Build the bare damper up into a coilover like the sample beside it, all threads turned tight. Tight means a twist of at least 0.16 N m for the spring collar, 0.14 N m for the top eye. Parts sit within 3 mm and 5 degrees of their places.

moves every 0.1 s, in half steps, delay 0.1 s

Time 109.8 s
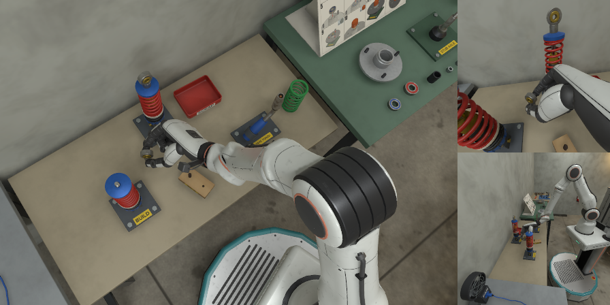C571 R464743329435573479469500595004t522549676i522586678m509564589r486560580l469559572e543607272

R518402460498478501500
R513404460498478501500
R506404458498476501500
R501406456498476501500
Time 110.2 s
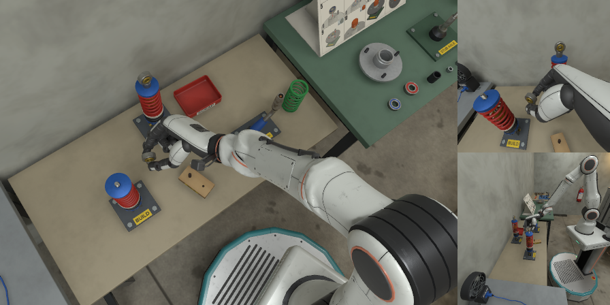C571 R468721321439573470456499590004t522549676i523585678m510564589r485561580l469559572e554597254

R494404455498476501500
R480408452498474501500
R462418451500474500500
R446438453500476500500
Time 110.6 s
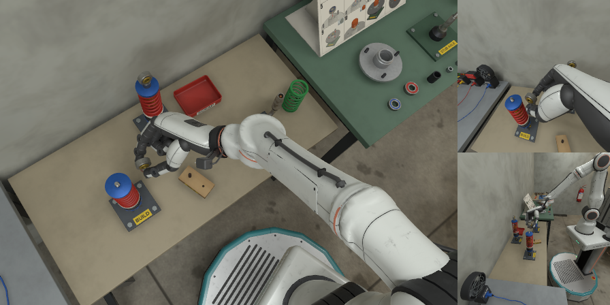C571 R467702310445573460441499581004t522549676i523585677m510564589r485561580l469559572e561593240

R434468463498482501500
R440496475498488501500
R465516489498494501500
R488522497
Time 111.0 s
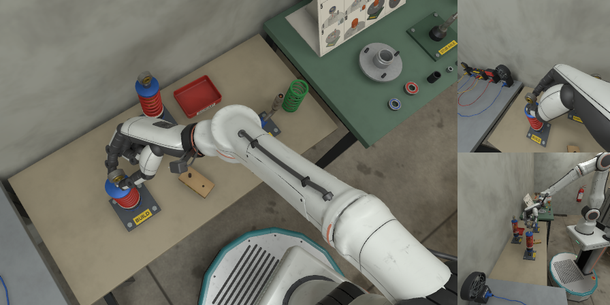C571 R455694302451574453431500572004t522549676i523585677m510564589r485561580l469559572e560593239

R497514499
hold
R500500500
hold
